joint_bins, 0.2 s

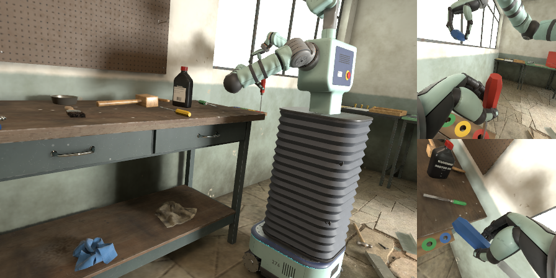R joints 84 57 -51 101 103 -94 65, 539 -125 1157, 0 0 -100, 91 42 0, 20, tips 11 20 105, 17 51 105, 4 52 105. L joints 47 42 -44 110 115 -52 32, 383 -25 1028, -53 -63 -57, -68 72 -16, 19, tips 11 -22 104, 17 -53 105, 3 -55 105. Torso joints 285. Base. Camera -593 1410 1085, 68 -70 -23, -70 -71 9

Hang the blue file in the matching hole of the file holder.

128 128 128 128 128 128 128 14 128 128 128 128 128 128 128 128 128 145 121 116 114 126 120 145 12 128 128 128 128 128 128 128 128 128 128 128 128 128
